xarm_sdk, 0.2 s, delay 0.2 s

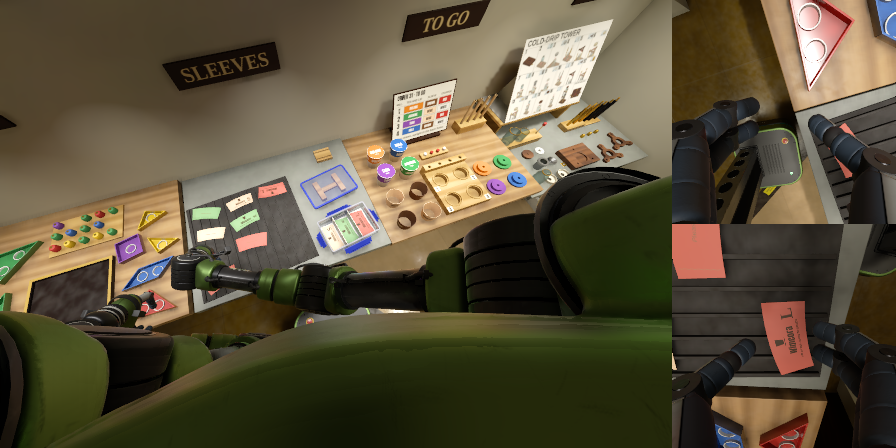R 366 342 99, 0 0 -100, -96 -28 0, 51, tips 0 -34 145, 12 34 147, -12 33 147. L 243 522 173, 1 21 -98, 96 -27 -5, 44, tips 0 31 146, 12 -30 147, -12 -30 147. Base. Camera 91 -10 894, 40 -10 -91, -23 -97 0
right.set_servo_cartesian([366.1, 342.0, 99.2, 179.8, 0.2, -74.0])
right.set_gripper_position(341)
right.move_thumb(0.0, -34.4, 145.3)
right.move_index(11.5, 33.6, 147.0)
right.move_middle(-11.5, 33.1, 146.7)
left.set_servo_cartesian([242.5, 522.0, 172.9, -176.9, -11.9, 73.6])
left.set_gripper_position(294)
left.move_thumb(0.0, 30.9, 145.7)
left.move_index(11.5, -29.8, 146.8)
left.move_middle(-11.5, -30.0, 146.7)
base.move(0.0, 0.0, 0.0)

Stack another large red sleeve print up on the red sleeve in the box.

right.set_servo_cartesian([365.7, 341.9, 78.0, 179.8, 0.2, -74.0])
right.set_gripper_position(345)
right.move_thumb(0.0, -34.5, 145.3)
right.move_index(11.5, 33.8, 146.9)
right.move_middle(-11.5, 33.9, 146.6)
left.set_servo_cartesian([242.1, 521.7, 151.7, -176.9, -11.9, 73.6])
left.set_gripper_position(296)
left.move_thumb(0.0, 31.2, 145.9)
left.move_index(11.5, -30.0, 146.8)
left.move_middle(-11.5, -29.6, 146.8)
